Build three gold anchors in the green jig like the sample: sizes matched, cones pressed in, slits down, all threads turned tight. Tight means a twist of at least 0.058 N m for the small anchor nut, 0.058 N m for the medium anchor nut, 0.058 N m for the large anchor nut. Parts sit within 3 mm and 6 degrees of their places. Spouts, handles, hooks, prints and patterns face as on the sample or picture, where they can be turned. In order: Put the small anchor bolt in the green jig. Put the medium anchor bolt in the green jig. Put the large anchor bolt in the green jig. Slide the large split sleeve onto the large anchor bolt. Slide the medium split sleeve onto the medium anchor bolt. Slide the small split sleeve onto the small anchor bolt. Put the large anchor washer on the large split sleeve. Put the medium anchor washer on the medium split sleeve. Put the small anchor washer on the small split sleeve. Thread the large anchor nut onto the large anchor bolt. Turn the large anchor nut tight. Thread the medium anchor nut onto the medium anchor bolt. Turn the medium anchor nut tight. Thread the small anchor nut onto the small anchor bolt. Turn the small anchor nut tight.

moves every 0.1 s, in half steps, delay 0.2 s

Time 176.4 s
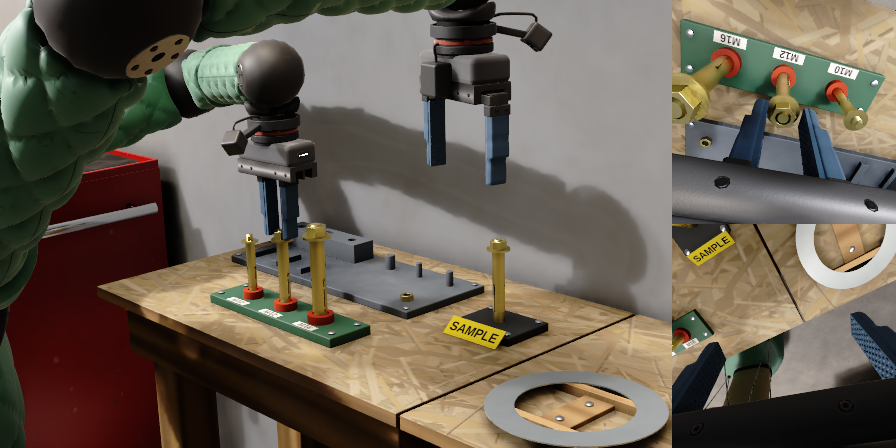C515 R535567550500600500544500410110e462508446 L479600614500600500419500558028e433559730

L497498499500388500500
L498496501500390500500e490462495
L496496501500390500500
L496496501499386498500e487458494
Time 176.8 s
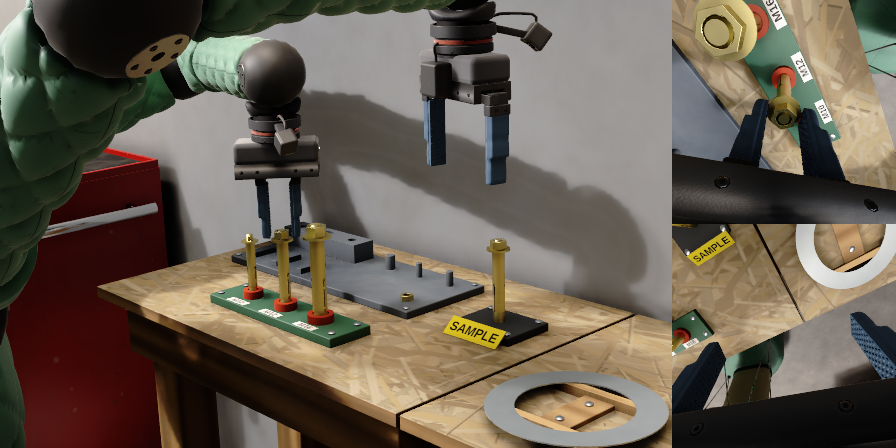C515 R535567550500600500544500410110e462508446 L480600614500600500402500482028e430551730

L496498501499388498500
L496496501500386500500e489460491
L498498501498388501500
L498496501500388500500e488458489
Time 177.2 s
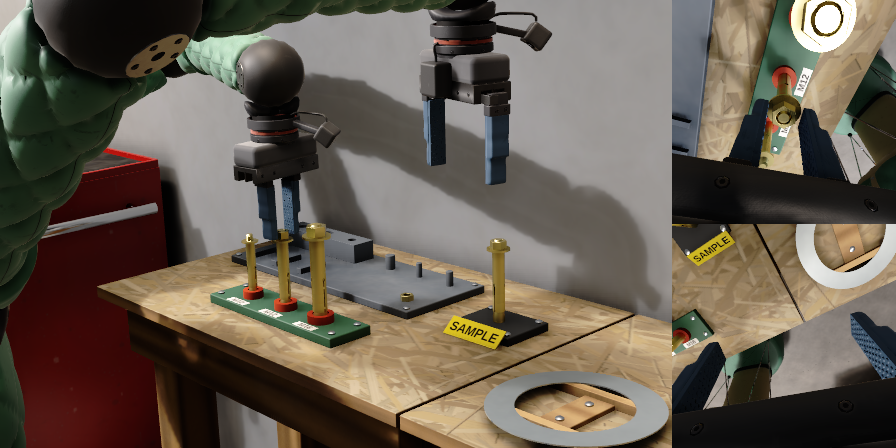C515 R535567550500600500544500410110e462508446 L479600614500600500445500416028e427541729

L498496501500388500500
L496496501500390500500e487454486
L496498501499390498500
L496496501499388498500e485452482
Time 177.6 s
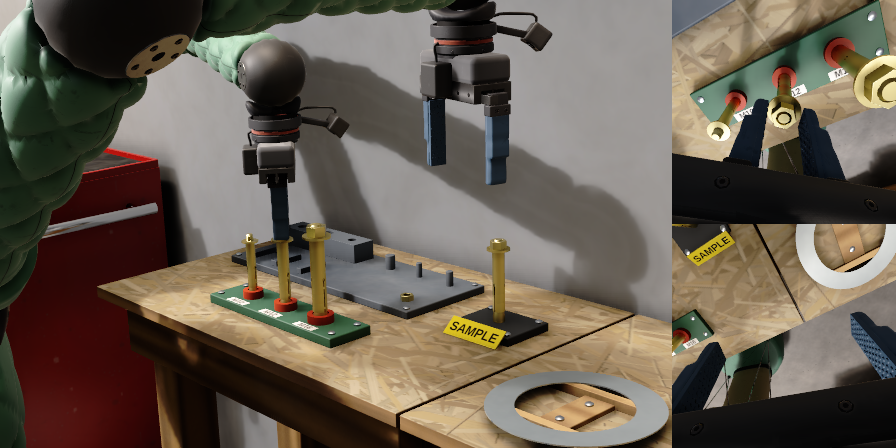C515 R535567550500600500544500410110e462508446 L480600614500600500523500403028e423531726

L498498501499386498500
L498498501498388501500e485452476
L498498501498388501500
L496496501500394500500
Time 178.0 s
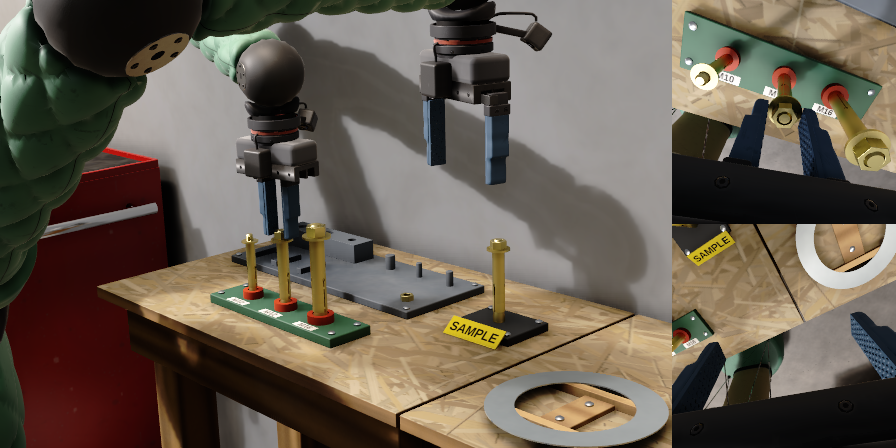C515 R535567550500600500544500410110e462508446 L480600614500600500585500448028e419520722

L496496501500432500500
L496496501499474498500
hold
L498498501500500500472
